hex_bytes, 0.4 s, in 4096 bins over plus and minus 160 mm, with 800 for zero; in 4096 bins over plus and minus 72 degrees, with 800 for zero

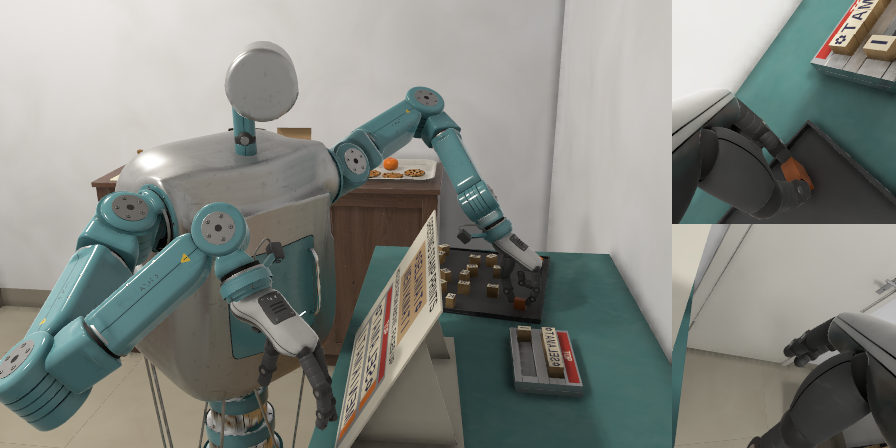R -65 473 732, 0 100 0, 71 0 -71, 96, tips 15 -12 123, 21 106 124, 4 106 125. L 368 616 1295, -1 100 1, -88 -1 48, 8, tips 15 -30 124, 15 -64 125, 7 -44 67. Base. Camera 650, -1 32 95, 100 3 0

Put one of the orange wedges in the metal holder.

8008008008008008000008008008008008008008008008008447DD64A8008007F9FFF8008008008008008008018007EC800800800
